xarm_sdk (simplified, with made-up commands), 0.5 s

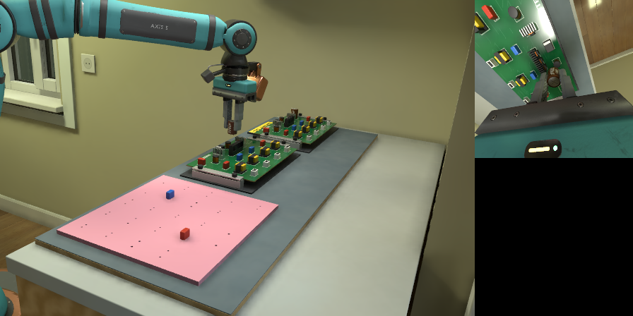R 614 396 103, 0 -1 -100, -94 35 0, 23. Camera 975 -674 409, -29 90 -33, 95 32 5
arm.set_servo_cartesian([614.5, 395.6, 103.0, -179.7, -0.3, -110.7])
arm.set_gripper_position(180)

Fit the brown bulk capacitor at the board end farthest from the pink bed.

arm.set_servo_cartesian([630.6, 472.4, 86.8, -180.0, -0.2, -98.3])
arm.set_gripper_position(0)
